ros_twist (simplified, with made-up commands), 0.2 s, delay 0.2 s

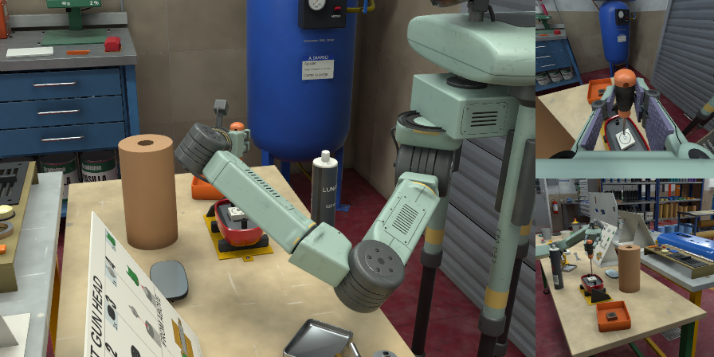R 603 -138 251, -40 -88 -26, -91 42 0, 30. Base. Camera 805 1086 690, -20 -90 -39, -98 21 1

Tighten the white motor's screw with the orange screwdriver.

twist: {linear: {x: 0.000, y: 0.000, z: 0.000}, angular: {x: 0.00, y: 0.00, z: 0.00}}
gripper: {position: 0.000}
cmd_vel: {linear: {x: 0.000, y: 0.000}, angular: {z: 0.00}}
